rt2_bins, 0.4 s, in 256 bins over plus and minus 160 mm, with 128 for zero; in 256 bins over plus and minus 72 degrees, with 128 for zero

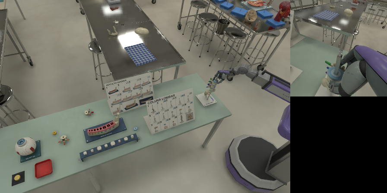R 727 119 275, 17 44 -88, 90 -44 -6, 22, tips 15 19 122, 15 76 123, 6 36 86, -9 31 78, -18 32 70. Base. Camera 535 1414 1390, 38 -52 -76, -79 -61 3

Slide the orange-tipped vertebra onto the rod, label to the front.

0 127 123 141 128 128 128 195 128 128 128 128 128 128 128 128 128 128 128 128 128 128 128 128 128 128
